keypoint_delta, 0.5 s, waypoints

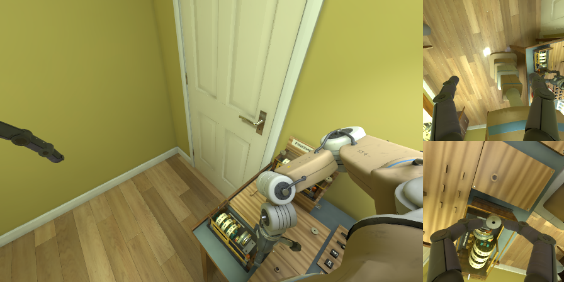R 165 651 205, 0 100 0, -49 0 -87, 34, tips 0 -26 130, 0 25 130. L -332 208 169, 0 100 0, 87 0 50, 126, tips 0 75 146, 0 -74 147. Base. Head -30 40. Camera 738, 0 65 76, 100 0 0

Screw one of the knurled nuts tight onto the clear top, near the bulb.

R500500499446500495555500507t500501499i500501500 L501500500499500499499500500 B500500500 E501500
